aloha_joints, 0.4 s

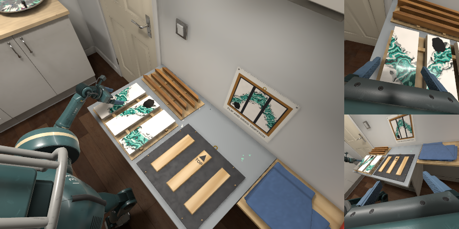R joints -25 53 64 126 -63 85 -25, 323 -359 306, 57 67 -48, 71 -69 -12, 110. L joints -25 31 56 112 -128 76 -14, 313 596 83, 63 19 -75, 28 -96 -1, 110. Torso joints 366. Base. Camera 318 -192 958, 23 51 -83, 91 -41 -1
[-0.433, 0.539, 0.980, 1.958, -2.228, 1.326, -0.246, 1.00, -0.439, 0.922, 1.116, 2.196, -1.105, 1.475, -0.430, 1.00, 0.366, 0.000, 0.000, 0.000]

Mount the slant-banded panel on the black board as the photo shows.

[-0.429, 0.538, 0.971, 1.952, -2.233, 1.319, -0.249, 1.00, -0.438, 0.923, 1.116, 2.196, -1.105, 1.475, -0.430, 1.00, 0.366, 0.000, 0.000, 0.000]
